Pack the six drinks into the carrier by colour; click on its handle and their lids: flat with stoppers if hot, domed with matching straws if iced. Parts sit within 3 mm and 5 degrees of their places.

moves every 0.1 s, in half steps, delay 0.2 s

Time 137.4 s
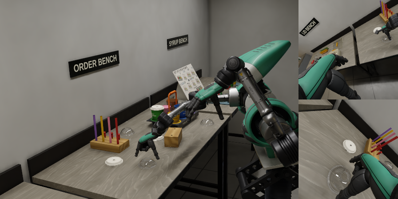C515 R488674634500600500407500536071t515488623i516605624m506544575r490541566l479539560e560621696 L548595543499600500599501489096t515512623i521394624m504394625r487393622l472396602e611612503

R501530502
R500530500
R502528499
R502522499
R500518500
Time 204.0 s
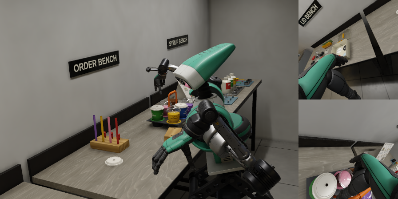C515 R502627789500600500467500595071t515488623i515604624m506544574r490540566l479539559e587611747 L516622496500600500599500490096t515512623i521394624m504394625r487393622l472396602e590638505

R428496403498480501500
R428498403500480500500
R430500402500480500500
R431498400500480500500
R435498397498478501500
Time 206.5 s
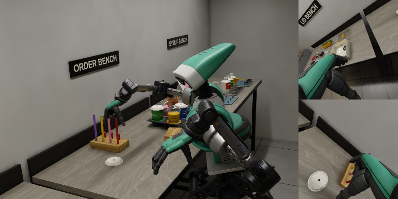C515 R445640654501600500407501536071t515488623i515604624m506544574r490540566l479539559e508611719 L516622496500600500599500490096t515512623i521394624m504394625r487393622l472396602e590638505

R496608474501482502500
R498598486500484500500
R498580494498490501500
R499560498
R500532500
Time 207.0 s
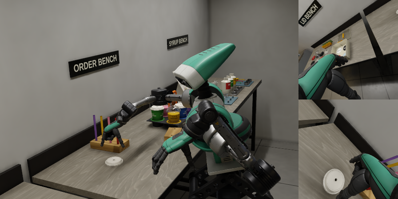C515 R444664646500600500402500522071t515488623i515604624m506544574r490540566l479539559e508620717 L516622496500600500599500490096t515512623i521394624m504394625r487393622l472396602e590638505

R500512500500500500500
R500500500
hold
hold
hold
hold
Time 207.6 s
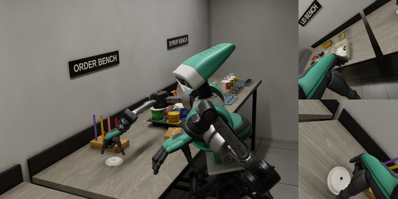C515 R444672646500600499402500520071t515488623i515604624m506544574r490540566l479539559e508624718 L516622496500600500599500490096t515512623i521394624m504394625r487393622l472396602e590638505

R501498502
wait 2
R502500499
R506510500
R509522501
R509532501502498499500
R504534501
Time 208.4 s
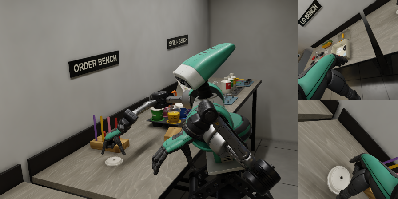C515 R444673646500600499402500520071t515488623i515604624m506544574r490540566l479539559e508624718 L516622496500600500599500490096t515512623i521394624m504394625r487393622l472396602e590638505

R500534500
R500532500
R500528500
R500522500
R500512500
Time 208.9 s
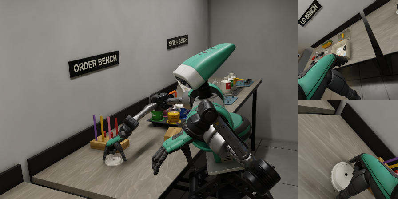C515 R445682646500600500402500519071t515488623i515604624m506544574r490540566l479539559e509628718 L516622496500600500599500490096t515512623i521394624m504394625r487393622l472396602e590638505

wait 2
R500504500500500500500t501500500
Ri500502499
hold
Rt501505501i500495501
Rt500510501
Ri500495501
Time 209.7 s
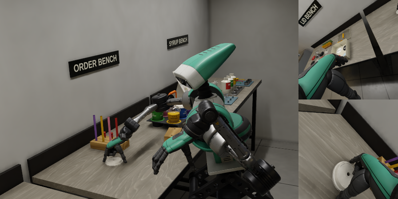C515 R445684646500600500402500519071t515487623i515604624m506544574r490540566l479539559e509628718 L516622496500600500599500490096t515512623i521394624m504394625r487393622l472396602e590638505

R503504501t500509501i500496500
Rt500505501i501500500
Rt500507502i500498501m500500498r500500499l500500499
Rm500500497r500500497l500500498
Ri500497501m500500497l500500497
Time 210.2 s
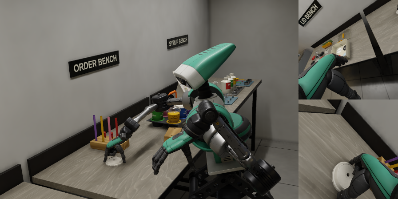C515 R445683646500600500402500519063t515494624i515600625m506544574r490540566l479539559e509628718 L516622496500600500599500490096t515512623i521394624m504394625r487393622l472396602e590638505

Rm500500497r500500497
hold
hold
R501486502m500500498r500501499l500501499
R501464502500502500500
R499438503500506500500
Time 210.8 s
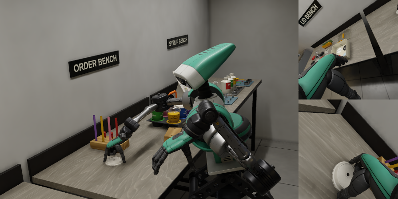C515 R445683646500600500402500519062t515495625i515601625m506544569r490540562l479539556e509628718 L516622496500600500599500490096t515512623i521394624m504394625r487393622l472396602e590638505

R501420504500510500500
R500402508500512500500
R500392515500514500500
R501386523500516500500
R501388531500516500500
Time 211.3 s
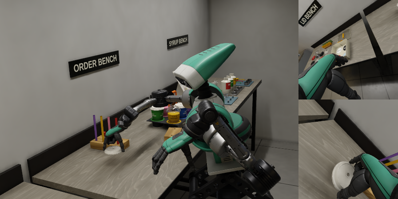C515 R445665647500600500403500526062t515496625i515601625m506544568r491541561l478540555e508622718 L516622496500600500599500490096t515512623i521394624m504394625r487393622l472396602e590638505

R502390541500516500500
R501396552502514499500
R503404564502516499500i500495501r499501499
R505412576500516500500
R504424589500516500500
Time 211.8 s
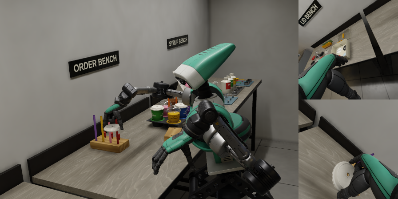C515 R445638657500600500408500539062t515496625i515601625m506544568r491541561l478540555e510610720 L516622496500600500599500490096t515512623i521394624m504394625r487393622l472396602e590638505

R505434597499514498500
R505448603499516498500
R505460610500516500500
R504474614502516499500
R506484615502514499500
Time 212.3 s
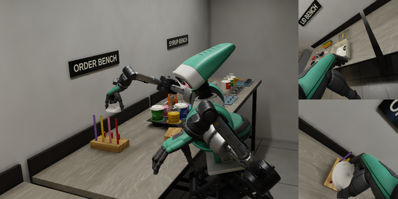C515 R446621681500600499414500551062t515495625i515601625m506544568r490542561l478540555e518604729 L516622496500600500599500490096t515512623i521394624m504394625r487393622l472396602e590638505

R507492617500516500500
R509496617500516500500
R513500617500516500500
R517500616502516499500
R521500615503516501500
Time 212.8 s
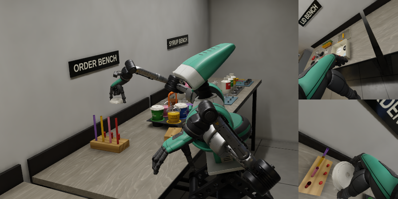C515 R448618710500600499422501562062t515495625i515601625m506544568r490542561l478540555e530605738 L516622496500600500599500490096t515512623i521394624m504394625r487393622l472396602e590638505

R525500614501516502500
R532500611500516500500
R536498610500516500500
R542498608502514499500
R546500609502514499500
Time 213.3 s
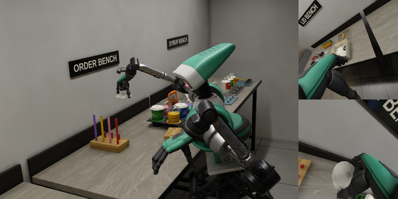C515 R454618739500600499431500572062t515495625i515601625m506544568r490542561l478540555e543608745 L516622496500600500599500490096t515512623i521394624m504394625r487393622l472396602e590638505

R553500605500516500500
R557500602500516500500
R562500598500516500500
R566500597500516500500
R571500593500516500500
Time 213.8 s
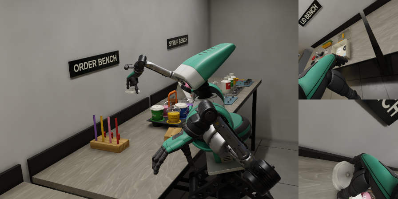C515 R466618765500600500441500581062t515495625i515601625m506544568r490542561l478540555e555610748 L516622496500600500599500490096t515512623i521394624m504394625r487393622l472396602e590638505

R576500590502516499500
R579500586502516499500
R582498583502516499500
R584500581500516500500
R585504578500514500500
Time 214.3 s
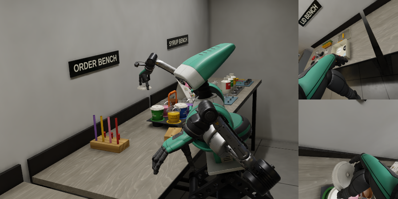C515 R487618790500600500454500589062t515495625i515601625m506544568r490542561l478540555e570611749 L516622496500600500599500490096t515512623i521394624m504394625r487393622l472396602e590638505

R587508578500514500500
R587510578500516500500e539510496
R587516578500516500500e532514496
R584524575502516499500
R581536573502516499500
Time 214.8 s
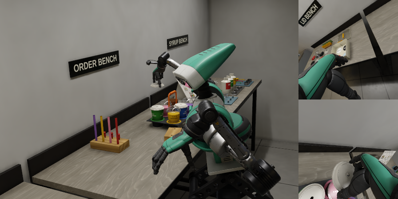C515 R508620810500600499466501594062t515495625i515601625m506544568r490542561l478540555e580613748 L516622496500600500599500490096t515512623i521394624m504394625r487393622l472396602e590638505

R578548570502516499500
R572562564500516500500
R560576553500516500500
R543582537500514500500
R526578523502512499500
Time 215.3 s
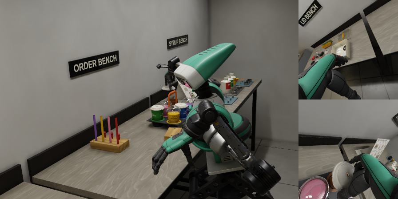C515 R526631826500600499478501597062t515495625i515601625m506544568r490542561l478540555e587615747 L516622496500600500599500490096t515512623i521394624m504394625r487393622l472396602e590638505

R512566511
R506552505e511510496
R502530499
hold
R500500500
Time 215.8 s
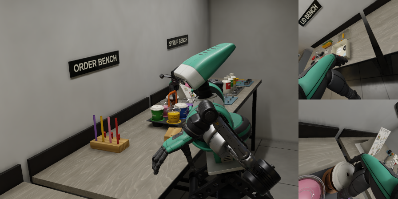C515 R531649830500600500484500599062t515495625i515601625m506544568r490542561l478540555e593617745 L516622496500600500599500490096t515512623i521394624m504394625r487393622l472396602e590638505

hold
hold
R496504499
R493510498
R493514498
R497514499
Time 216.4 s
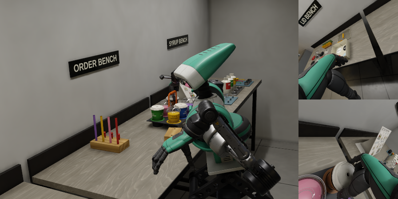C515 R530650830500600500484500599062t515495625i515601625m506544568r490542561l478540555e593617745 L516622496500600500599500490096t515512623i521394624m504394625r487393622l472396602e590638505

R500514500
R500512500
hold
hold
hold
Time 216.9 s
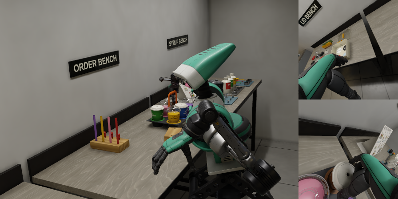C515 R530653830500600500484500599062t515495625i515601625m506544568r490542561l478540555e593617745 L516622496500600500599500490096t515512623i521394624m504394625r487393622l472396602e590638505

Rt500502500i500498501
Rt501500500i500499500
Rt500499500i500501500
Rt500498500i500502499
Rt500498500
Rt500497500i500502500
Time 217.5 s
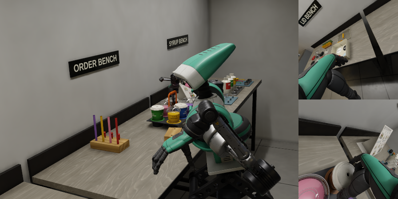C515 R530653830500600500484500599064t515494624i515602625m506544568r490542561l478540555e593617745 L516622496500600500599500490096t515512623i521394624m504394625r487393622l472396602e590638505

Rt500495499i500506498m500500503r500500502l500500502
Rm500500504r500498503
Ri500503499m500500505r500498503
Rr500499503l500500502
Ri500499500m500500502
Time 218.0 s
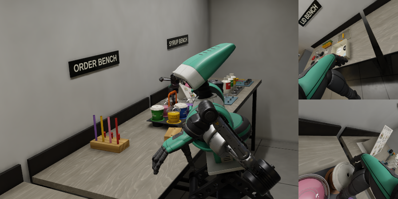C515 R529653830500600500484500599072t514488623i515607623m506544572r490540563l478540557e593617745 L516622496500600500599500490096t515512623i521394624m504394625r487393622l472396602e590638505

Rr500500502
Rr500500501l501499501
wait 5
R500504500
R500514500
R502522499
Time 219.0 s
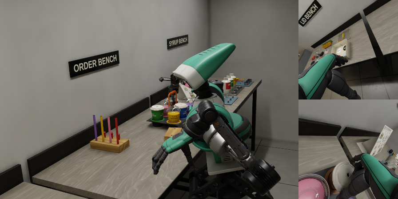C515 R529653830500600500484500599072t514488623i515605623m506544574r490540566l479539559e593617745 L516622496500600500599500490096t515512623i521394624m504394625r487393622l472396602e590638505

R502526499
R500524500
R500524500
R500528500t501500500
R500534500
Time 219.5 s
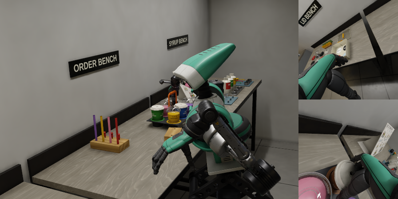C515 R530657830500600501484499599072t514488623i515606623m506544574r490540566l479539559e594617745 L516622496500600501599500490096t515512623i521394624m504394625r487393622l472396602e590638505

R501540502m500499501
R501546502 L498496507
R501550502
hold
R497510509498500501500t500507502i500494502
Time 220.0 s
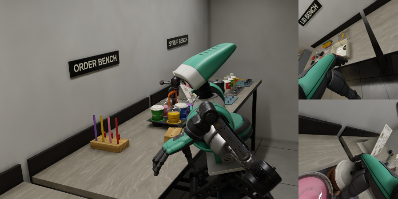C515 R529658830499600504484496599073t515487623i515606623m506544574r490540566l479539559e594616745 L516623495500600501599501490096t515512623i521394624m504394625r487393622l472396602e590638505

Rt500509502
Rt500510502m500498501
R500510500496500499500t500511502i500497501
Rt500511503i500497501m500499502
R499510503t500510503i500496502
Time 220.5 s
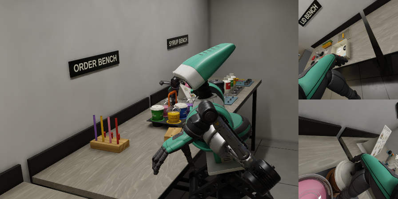C515 R529658831499600505484495599068t515489623i515602625m506543573r490540566l479539559e594616745 L516622496500600501599500490096t515512623i521394624m504394625r487393622l472396602e590638505

R499508504t500510503i500495502m500500502
R501506502t500513503
R501506502t500514503i500492502
R503504501t500515503i500491502
R501502502t500514503i500490503
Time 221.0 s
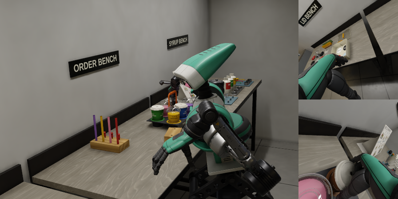C515 R529658831499600504484496599069t515490623i515604624m506543575r490540566l479539559e594616745 L516622496500600501599500490096t515512623i521394624m504394625r487393622l472396602e590638505

R501502502t500514503
Ri501490503m500501500
Rt500513503i501490503
R502490499t500507502i501494502m500501499
R502468499t500507502
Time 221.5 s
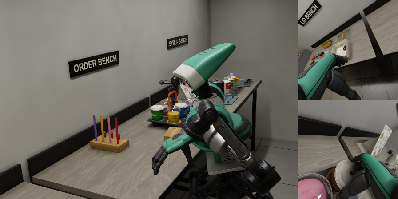C515 R529657831499600504484496599067t515492624i515605624m506544575r490540566l479539559e594616745 L516622496500600500599500490096t515512623i521394624m504394625r487393622l472396602e590638505

R497442499500498500500t500505502
R492418494500496500500t500503501i500496501
R477418474500494500500t500499500i500502499e485500507
R454432447500490500500t500493498i500506498
R433456426500486500500t500492498i499508498
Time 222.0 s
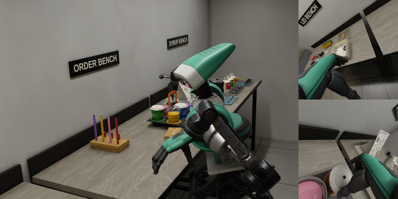C515 R528645830499600504482496598059t515496625i516598626m506544575r490540566l479539559e594615745 L516622496500600500599500490096t515512623i521394624m504394625r487393622l472396602e590638505

R424482417499486498500i499508498
R420498412499486498500
R420506410500486500500
R420508412498484501500e485504505
R422508411498486501500e475504508 L500500500
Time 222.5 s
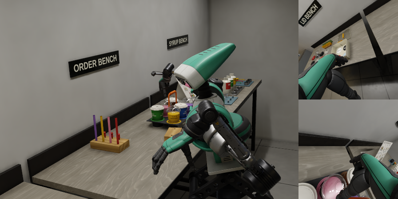C515 R511638811499600504472496596071t515489623i515604624m506544575r490540566l479539559e592614746 L516622496500600500599500490096t515512623i521394624m504394625r487393622l472396602e590638505

R420508412498486501500e469502509
R420508410498486501500e463496509
R420506412498486501500
R422508411500486500500
R422506411500486500500
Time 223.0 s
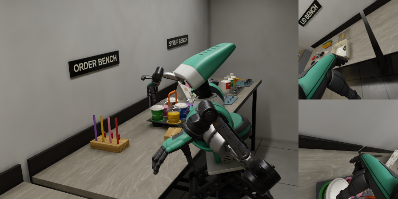C515 R490640786498600503459496591070t515488623i515604624m506544575r490540566l479539559e583614748 L516622496500600500599500490096t515512623i521394624m504394625r487393622l472396602e590638505

R422508411500484500500
R422508411500486500500
R420508412500486500500
R423508415498486501500
R427508420498486501500
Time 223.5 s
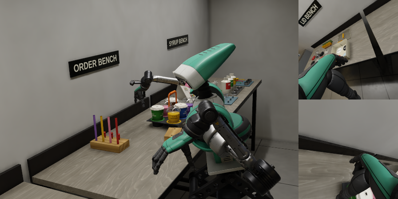C515 R472642765498600504449496586070t515488623i515604624m506544575r490540566l479539559e572613749 L516622496500600500599500490096t515512623i521394624m504394625r487393622l472396602e590638505

R436504430500488500500e437494494
R446504441500490500500e445492492
R465500461
R486502481
hold
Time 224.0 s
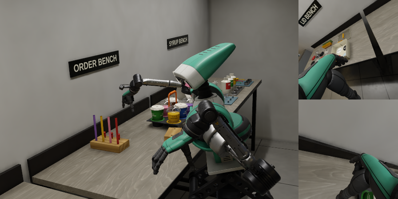C515 R456643747498600503440496580070t515488623i515604624m506544575r490540566l479539559e555613748 L516622496500600500599500490096t515512623i521394624m504394625r487393622l472396602e590638505

hold
hold
R500500500
hold
R500502500
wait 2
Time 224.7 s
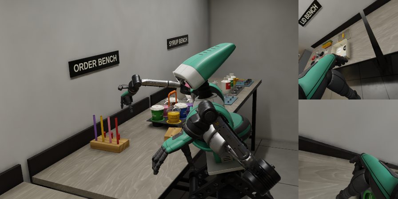C515 R455644746498600503440496580070t515488623i515604624m506544575r490540566l479539559e553613748 L516622496500600500599500490096t515512623i521394624m504394625r487393622l472396602e590638505

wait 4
R486500483500496500500t500505501i500499500
R468500464500494500500t500510501i500493501
R449502445499492498500t500515501i500489501
R439502433499490498500t500513500i500491500
R430506421497488499500t500512500
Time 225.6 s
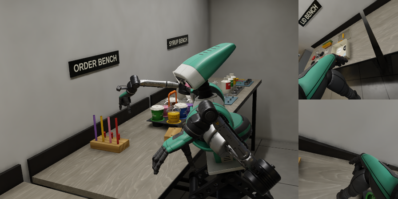C515 R451644742498600503438497579060t515495624i515597626m506544575r490540566l479539559e550613747 L516622496500600500599500490096t515512623i521394624m504394625r487393622l472396602e590638505

R425510414497486499500t500512500i500493499
R422516411497486499500t500514500i500491499
R423524413499486498500t500512500i500490500
R432536423498486501500t500510500i500488500
R445546437498488501500t500507500i500488500e451506463
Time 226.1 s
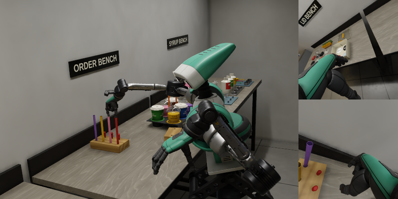C515 R431647719500600501429500570031t515517624i515582625m506544575r490540566l479539559e527613737 L516622496500600500599500490096t515512623i521394624m504394625r487393622l472396602e590638505

R467552462500492500500t500502499i500495499
R484550482t501519495i502480495m500500497r500501498l500500499
R497536497t500501500i500497500m500499500r500500501l500500501
R500514500t501514497i502485497m500500499r500500499l500500499
Rt500492502i499507502m500500502r500500501l500500501
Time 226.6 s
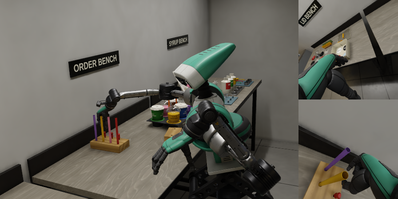C515 R423658710501600500425500566009t516530622i516565623m506544573r490540565l478539559e519615731 L516622496500600500599500490096t515512623i521394624m504394625r487393622l472396602e590638505

Rt500494501
Rt499491502m500500501
Ri499503501
R500500500l501500500
R502510499
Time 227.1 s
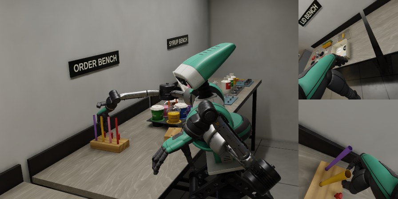C515 R423659710500600500425500566017t515525624i515569625m506544574r490540566l478539560e519616731 L516622496500600500599500490096t515512623i521394624m504394625r487393622l472396602e590638505

R504522499
R504530501
R503530501
R500528500498500501500
R500522500
R500512500
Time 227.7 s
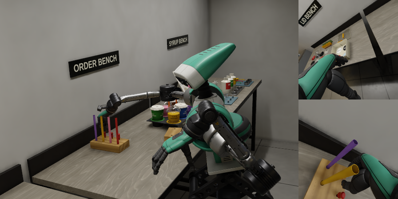C515 R424664710500600500425500566017t515524624i515569626m506543574r490540566l479539560e520617731 L516622496500600500599500490096t515512623i521394624m504394625r487393622l472396602e590638505

hold
hold
hold
Rt500505500i500494500
hold
Rt500505500i500494500
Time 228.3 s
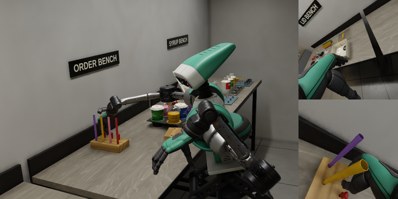C515 R424667710500600499425500566017t515524624i515569626m506543574r490540566l479539560e520619732 L516622496500600500599500490096t515512623i521394624m504394625r487393622l472396602e590638505

Rt500504500i500494500
Rt500504500i501494500
Rt500504500i501494500
Rt500504500i501494500
Rt500504500i501494500
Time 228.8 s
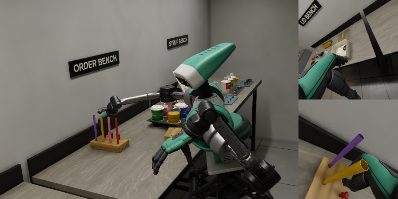C515 R424667710500600499425500566005t515532624i516560626m506543574r490540566l479539560e520619732 L516622496500600500599500490096t515512623i521394624m504394625r487393622l472396602e590638505

Rt500502499i500496498
Rt500503499i500497498m500500498r500500498l500500499
Rm500500497l500500498
Rr500500497
Rm500500498l500500498
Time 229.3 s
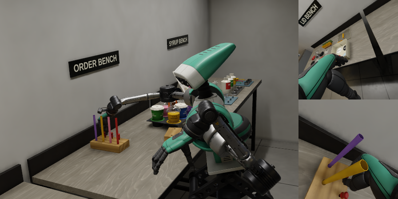C515 R424667710500600499425500566003t515533624i516557625m506544573r490540565l479539559e520619732 L516622496500600500599500490096t515512623i521394624m504394625r487393622l472396602e590638505

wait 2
R500480500
R500458500
R501432502
R507422508500502500500
R525416528500508500500
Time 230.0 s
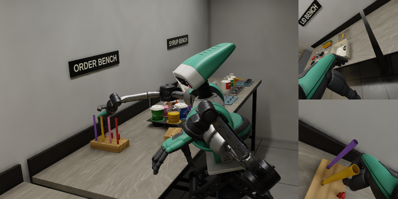C515 R424662710500600499425500566003t515533624i516557625m506544571r490540563l478540557e520617732 L516622496500600500599500490096t515512623i521394624m504394625r487393622l472396602e590638505

R547422550500514500500
R564434570500518500500
R571450581500518500500
R574460584499518498500
R577466585501518497500
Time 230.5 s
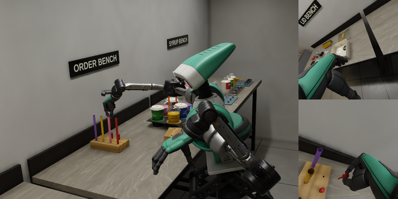C515 R435643723499600500433500574003t515533624i516557625m506544571r490540563l478540557e530611739 L516622496500600500599500490096t515512623i521394624m504394625r487393622l472396602e590638505

R577470587502518499500 L500500500
R579474586500518500500
R580478588500518500500
R580480588499518498500
R578482589499518498500
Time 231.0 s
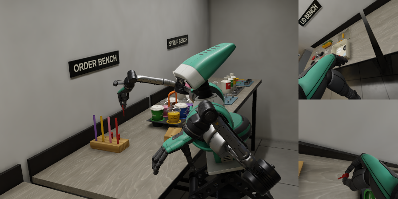C515 R453636742499600500444500583003t515533624i516557625m506544571r490540563l478540557e545611745 L516622496500600500599500490096t515512623i521394624m504394625r487393622l472396602e590638505

R577482587500518500500
R580484588502518499500
R580484588502518499500
R580484588501518497500
R580484588500518500500
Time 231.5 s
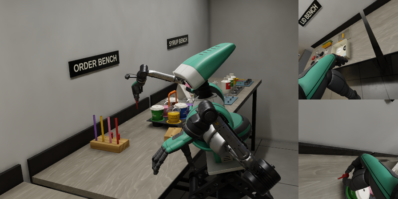C515 R472632765499600500457499590003t515533624i516557625m506544571r490540563l478540557e563612749 L516622496500600500599500490096t515512623i521394624m504394625r487393622l472396602e590638505

R580486588500518500500
R580488588500518500500
R578488589502518499500e537508497
R578488589502518499500e530510497
R578490589502518499500e526510496
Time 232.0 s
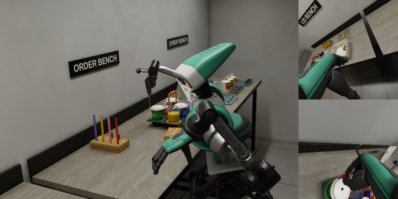C515 R494628789500600501474499596003t515533624i516557625m506544571r490540563l478540557e579613749 L516622496500600500599500490096t515512623i521394624m504394625r487393622l472396602e590638505

R580490588500518500500
R580494588500518500500
R580494588502518499500
R580498588502518499500
R577504585502518499500
